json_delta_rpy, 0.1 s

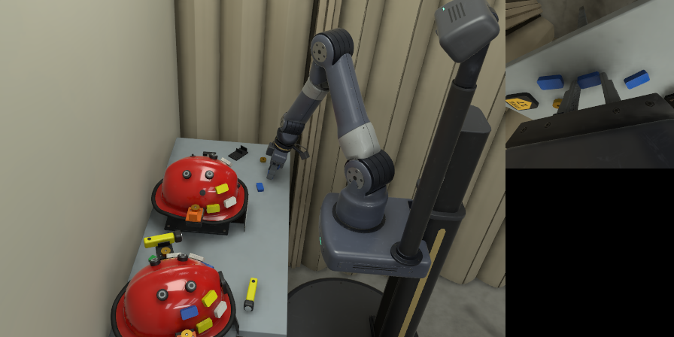R 338 -258 16, 26 -3 -97, 9 100 -1, 37. Base. Camera 362 1166 1125, 2 -79 -61, -100 -7 5

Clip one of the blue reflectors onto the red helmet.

{"arm": {"position": {"x": 0.9, "y": 0.8, "z": 9.8}, "rotation": {"roll": 0.4, "pitch": -0.9, "yaw": 1.0}, "grip": 0.00}}
